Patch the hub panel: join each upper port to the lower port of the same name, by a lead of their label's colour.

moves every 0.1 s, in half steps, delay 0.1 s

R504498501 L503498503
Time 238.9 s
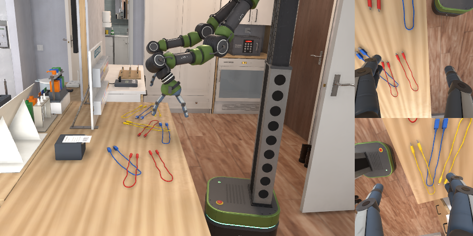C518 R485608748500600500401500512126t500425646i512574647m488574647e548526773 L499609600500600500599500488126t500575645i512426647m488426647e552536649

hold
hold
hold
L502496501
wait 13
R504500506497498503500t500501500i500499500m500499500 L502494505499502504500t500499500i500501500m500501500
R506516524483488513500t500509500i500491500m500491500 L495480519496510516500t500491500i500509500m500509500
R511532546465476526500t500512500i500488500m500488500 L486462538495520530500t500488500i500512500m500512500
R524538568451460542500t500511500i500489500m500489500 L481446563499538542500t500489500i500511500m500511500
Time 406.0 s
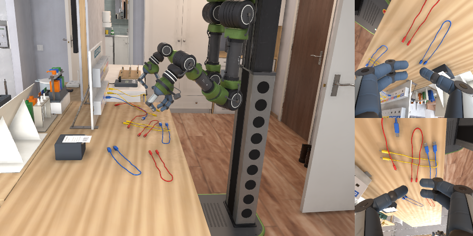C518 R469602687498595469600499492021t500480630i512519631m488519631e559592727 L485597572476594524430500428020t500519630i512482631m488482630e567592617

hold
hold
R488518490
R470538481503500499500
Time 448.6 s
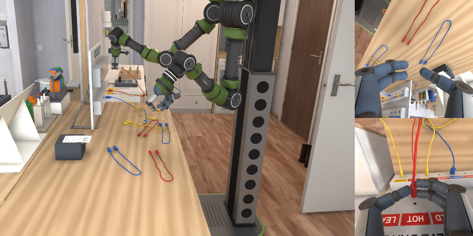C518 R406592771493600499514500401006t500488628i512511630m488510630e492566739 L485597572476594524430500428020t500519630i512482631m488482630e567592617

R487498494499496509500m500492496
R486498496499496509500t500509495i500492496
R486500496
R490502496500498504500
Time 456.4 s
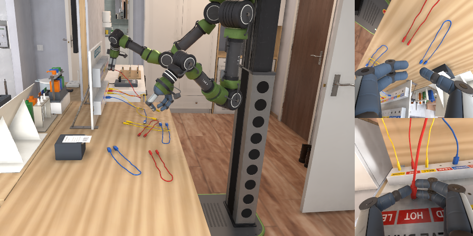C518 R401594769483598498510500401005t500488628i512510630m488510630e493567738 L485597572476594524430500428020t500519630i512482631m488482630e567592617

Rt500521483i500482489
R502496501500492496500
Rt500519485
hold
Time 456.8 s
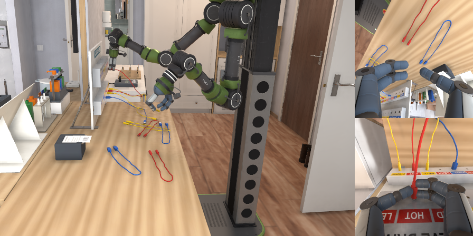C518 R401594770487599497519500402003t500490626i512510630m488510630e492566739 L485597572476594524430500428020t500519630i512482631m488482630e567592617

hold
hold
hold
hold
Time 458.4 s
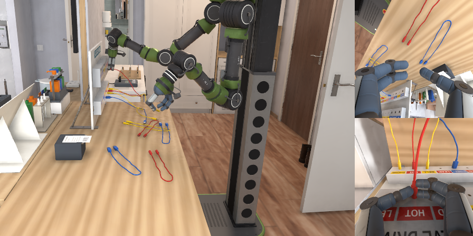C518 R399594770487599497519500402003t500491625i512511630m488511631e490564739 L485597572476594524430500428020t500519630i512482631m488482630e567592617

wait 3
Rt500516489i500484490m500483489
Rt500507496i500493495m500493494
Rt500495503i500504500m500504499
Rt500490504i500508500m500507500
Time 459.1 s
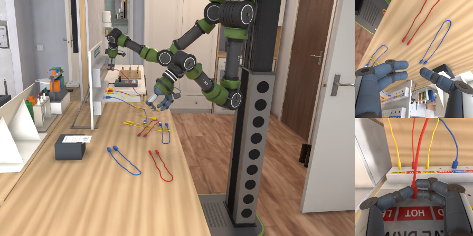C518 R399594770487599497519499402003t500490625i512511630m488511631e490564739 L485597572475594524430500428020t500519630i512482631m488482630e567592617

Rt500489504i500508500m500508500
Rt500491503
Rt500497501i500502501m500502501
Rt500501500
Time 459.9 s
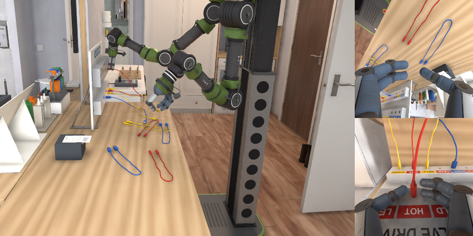C518 R400592770488599497519500402022t500480630i512519631m488519631e491565739 L485597574476594524430500428020t500519630i512482631m488482630e568592617

R606448501499492502500 L481510611498536499500
R628460496498480503500 L478510628498548499500
R642480486497464508500 L476512634498554499500
R649502474494448513500 L475512636498556499500
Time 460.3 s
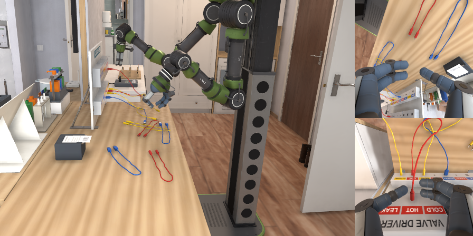C518 R414585770486599496523500403021t500480630i512518631m488519631e499572739 L482599590481594526419500441020t500519630i512482631m488482630e572592619

R650520465492436516500 L477512630498552499500
R649534460491430518500 L480510617498542499500
R644540457489428517500 L484508596500530500500
R638542455488432516500 L487506577
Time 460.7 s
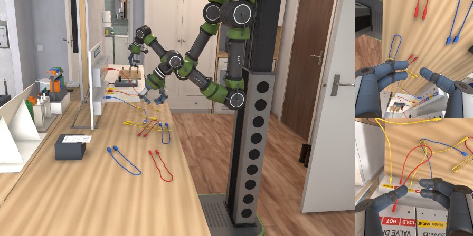C518 R437587766481597488551499414021t500480630i512518631m488519631e522585737 L478601611490595529406500466020t500519630i512482631m488482630e572592618

R626540455489442514500 L492506554
R611538459489454510500
R594532465493468507500
R574526474495480504500
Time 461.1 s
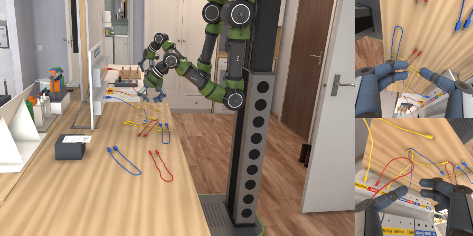C518 R457594759479595475577500436021t500480630i512518631m488519631e546592732 L476602621492595530404500472020t500519630i512482631m488482630e572592617

R551518480
R529510488
L502498501
hold
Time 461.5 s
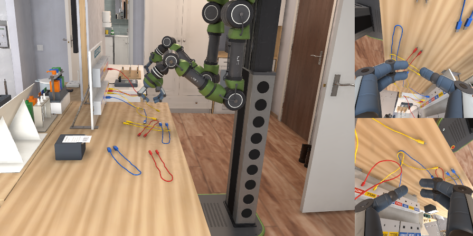C518 R467597755480594472582500443021t500480630i512518631m488519631e556592727 L476602621492595530404500472020t500519630i512482631m488482630e572592617

hold
hold
hold
B500504500
B499516502
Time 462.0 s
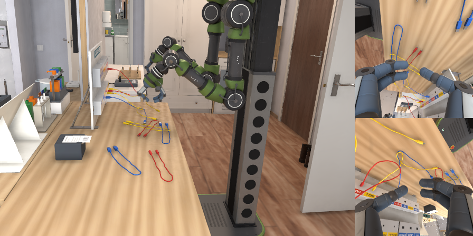C518 R467597755480594472582500443021t500480630i512518631m488519631e556592727 L476602622492595530404500472020t500519630i512482631m488482630e572592617

B497531504
R505494489 B495544505
B495551506
B495550506
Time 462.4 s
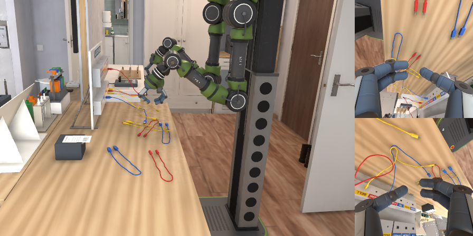C518 R468598743481594471583500444021t500480630i512518631m488519631e558592715 L478602610491595529404500472020t500519630i512482631m488482630e575592606

B496542505
B497529504
B499512502
hold
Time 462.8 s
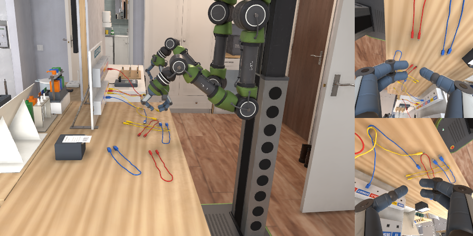C518 R472596720481594472584501445021t500480630i512518631m488519631e561592696 L484602587491595531405500470020t500519630i512482631m488482630e579592587

L500498510497500501500
hold
hold
hold
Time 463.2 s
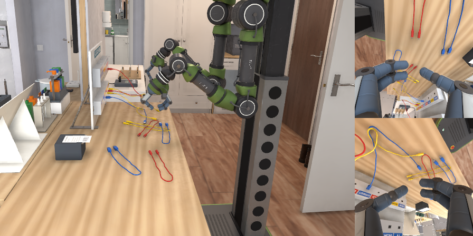C518 R471598723481594471584500445021t500480630i512518631m488519631e561592696 L483602590491595529405500470020t500519630i512482631m488482630e579592587

hold
hold
hold
hold
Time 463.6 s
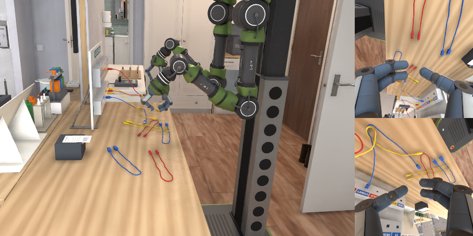C518 R472597721481594471584500445021t500480630i512518631m488519631e561592696 L484602588491595530405500470020t500519630i512482631m488482630e580592587

hold
hold
hold
L504526501
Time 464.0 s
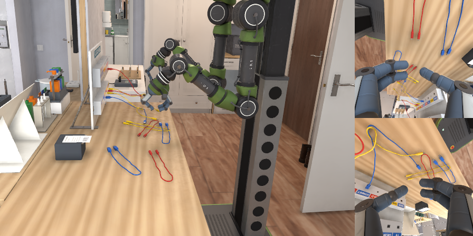C518 R471597722481594471584500445021t500480630i512518631m488519631e561592696 L483602589491595529405500470020t500519630i512482631m488482630e580592587

L508554503496500499500
L510590507489500498500
L512612508481502497500
L513632509473502497500
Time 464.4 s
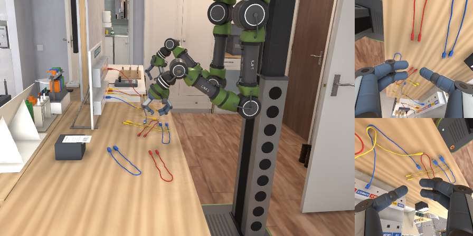C518 R472597722481594471584500445021t500480630i512518631m488519631e561592696 L484609589491596527405500470020t500519630i512482631m488482630e584592587

L513640509471502497500
L512636508473502497500
L509620504481502497500
L508594503
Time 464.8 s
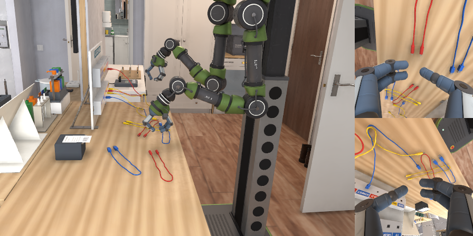C518 R472597722481594471584500445021t500480630i512518631m488519631e561592696 L485631590494599514404498471020t500519630i512482631m488482630e591591586

L504568501
L504544501
L503526499499500502500
hold
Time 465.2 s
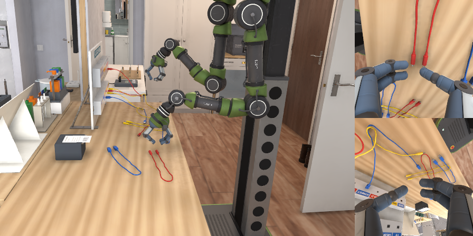C518 R471597722481594471584500445021t500480630i512518631m488519631e561592696 L486644590495599509404498472020t500519630i512482631m488482630e592591585

hold
hold
L502500501
hold
hold
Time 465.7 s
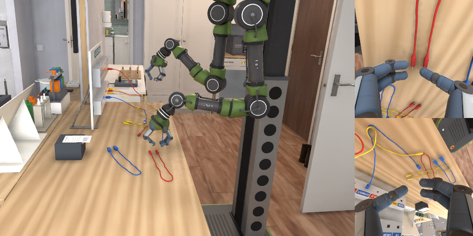C518 R471597722481594471584500445021t500480630i512518631m488519631e561592696 L486645590495599509404497472020t500519630i512482631m488482630e592591585

hold
L504520498t500498499i500501500m500501500
L507540497t500494496i500505498m500504498
L507552497t500497498i500502499m500502499
L504548498t500494497i500505498m500505498
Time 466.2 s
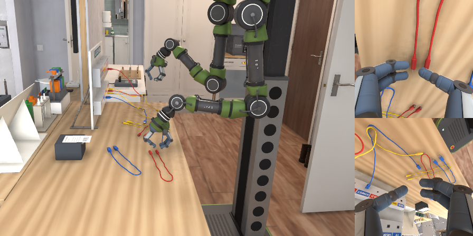C518 R472597722481594471584500445021t500480630i512518631m488519631e561592696 L487649590495599509404497472015t500516627i512484630m488484629e592591585

L503536499t500500501i500501500m500500501
L503526499t500503502i500499501
L503516499t500504503
L503512499
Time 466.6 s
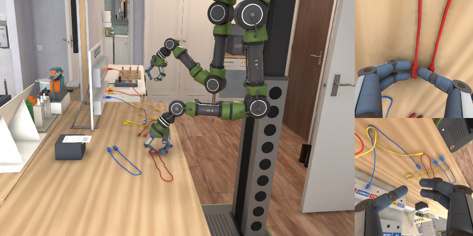C518 R471597722481594471584500445021t500480630i512518631m488519631e561592696 L487655590495599509404497472015t500517629i512485630m488485630e592591585

hold
Li500499501
hold
hold
Lt500496501i500504501m500504500
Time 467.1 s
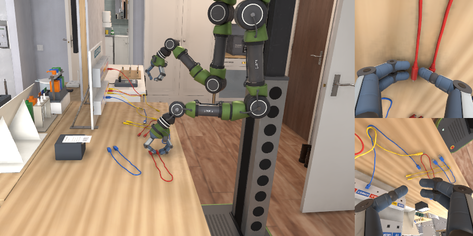C518 R472597722481594471584500445021t500480630i512518631m488519631e561592696 L487656590494599508404497472015t500517629i512484630m488484630e592591585

hold
Lt500496501i500504501m500504501
Lt500496501i500504501m500505501
Lt500501500i500505500m500499500
